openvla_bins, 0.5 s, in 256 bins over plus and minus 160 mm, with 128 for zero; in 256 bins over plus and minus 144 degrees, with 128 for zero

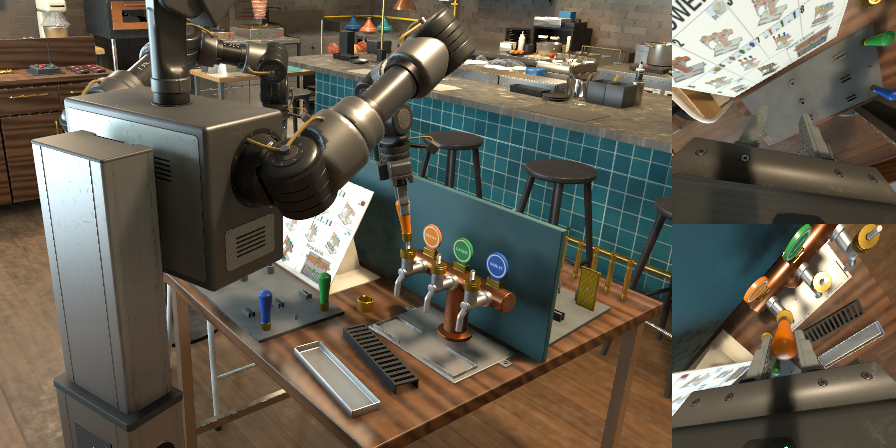R 153 -38 1514, 17 92 37, 9 36 -93, 30. L -164 -155 1793, -2 93 36, -10 36 -93, 44. Base. Camera 817, 2 -93 -36

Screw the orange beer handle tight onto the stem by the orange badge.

138 130 130 128 126 134 50 128 128 128 128 128 128 102 128 128 128
